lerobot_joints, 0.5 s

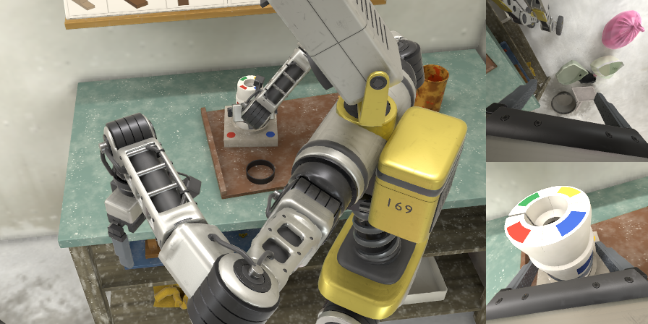R joints 73 44 -120 93 24 -84 -44, 483 -379 91, 45 -67 -59, -83 -56 0, 104. L joints 20 117 3 127 125 -93 33, 270 343 433, 0 0 -100, 0 100 0, 110. Torso joints 482. Base. Camera -193 820 1216, 36 -62 -70, -87 -49 -2
{"right_j1.pos": 73.0, "right_j2.pos": 44.0, "right_j3.pos": -120.3, "right_j4.pos": 93.3, "right_j5.pos": 23.8, "right_j6.pos": -83.9, "right_j7.pos": -44.0, "right_grip.pos": 95, "left_j1.pos": 20.4, "left_j2.pos": 117.1, "left_j3.pos": 2.6, "left_j4.pos": 126.7, "left_j5.pos": 125.0, "left_j6.pos": -93.1, "left_j7.pos": 33.4, "left_grip.pos": 100, "t1.pos": 482.4, "forward.pos": 0.0, "left.pos": 0.0, "turn_left.pos": 0.0}

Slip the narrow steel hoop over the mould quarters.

{"right_j1.pos": 75.4, "right_j2.pos": 46.1, "right_j3.pos": -119.0, "right_j4.pos": 97.8, "right_j5.pos": 25.8, "right_j6.pos": -85.9, "right_j7.pos": -45.8, "right_grip.pos": 95, "left_j1.pos": 20.4, "left_j2.pos": 117.1, "left_j3.pos": 2.6, "left_j4.pos": 126.7, "left_j5.pos": 125.0, "left_j6.pos": -93.0, "left_j7.pos": 33.4, "left_grip.pos": 100, "t1.pos": 482.5, "forward.pos": 0.0, "left.pos": 0.0, "turn_left.pos": 0.0}
